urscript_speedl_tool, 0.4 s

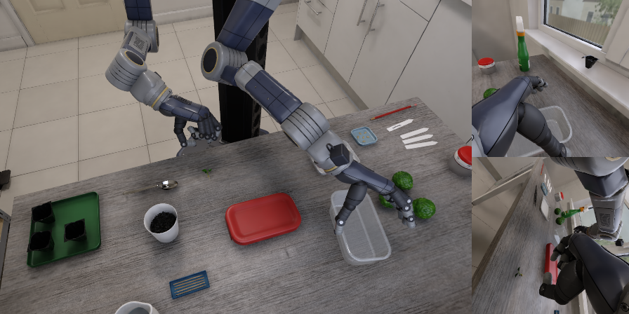R -85 557 454, 20 85 -49, 98 -16 11, 13, tips 18 27 107, 18 66 108, 6 44 74, -10 40 66, -21 39 60. L 261 535 235, 12 74 -66, -99 9 -8, 96, tips 15 20 119, 21 -114 120, 4 -114 121, -13 -115 117, -28 -112 97. Camera 649, -1 80 60, 100 1 0

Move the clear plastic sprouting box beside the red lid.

speedl(in_tool([0.000, 0.000, 0.000, 0.00, 0.00, 0.00]), a=5) # right
rq_move(221) # right
set_thumb([0.000, 0.000, 0.000]) # right
set_index([0.000, 0.000, 0.000]) # right
set_middle([0.000, 0.000, 0.000]) # right
set_ring([0.000, 0.000, 0.000]) # right
set_little([0.000, 0.000, 0.000]) # right
speedl(in_tool([-0.016, -0.013, -0.021, 0.03, 0.02, 0.00]), a=5) # left
rq_move(0) # left
set_thumb([0.000, 0.000, 0.000]) # left
set_index([0.000, 0.000, 0.000]) # left
set_middle([0.000, 0.000, 0.000]) # left
set_ring([0.000, 0.000, 0.000]) # left
set_little([0.000, 0.000, 0.000]) # left
